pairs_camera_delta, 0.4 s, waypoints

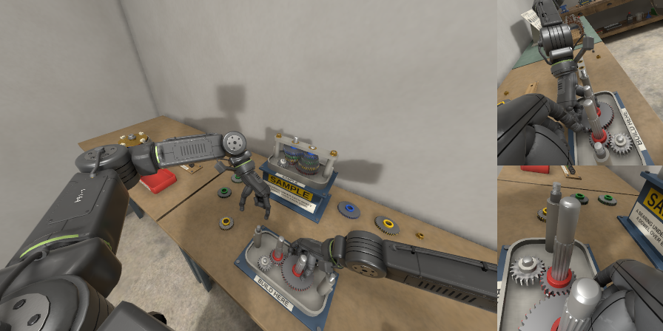R 137 286 481, -36 86 35, -30 -47 83, 40, tips 13 4 105, 12 73 105, 5 38 52, -8 36 47, -18 35 42. L 16 134 479, -15 95 28, -92 -23 30, 42, tips 12 -2 105, 13 -77 105, 5 -37 62, -8 -34 55, -18 -32 50. Base. Camera 576, 0 -79 -62

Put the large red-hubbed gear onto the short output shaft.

R: position x=+0 y=-27 z=-21 rotation rx=+0.0 ry=+0.0 rz=+0.0 grip=+5 thumb thumb_x=+0 thumb_y=-3 thumb_z=+0 index index_x=+0 index_y=+5 index_z=+0 middle middle_x=+0 middle_y=-1 middle_z=+5 ring ring_x=+0 ring_y=-1 ring_z=+1 little little_x=+1 little_y=-2 little_z=+2 | L: position x=-79 y=+11 z=+98 rotation rx=-0.2 ry=-3.0 rz=-2.1 grip=+1 thumb thumb_x=+0 thumb_y=+1 thumb_z=+0 index index_x=+0 index_y=+0 index_z=+0 middle middle_x=+0 middle_y=+0 middle_z=+0 ring ring_x=+0 ring_y=+0 ring_z=+0 little little_x=+0 little_y=+0 little_z=-1 | base forward=+0 left=+0 turn_left=+0.0
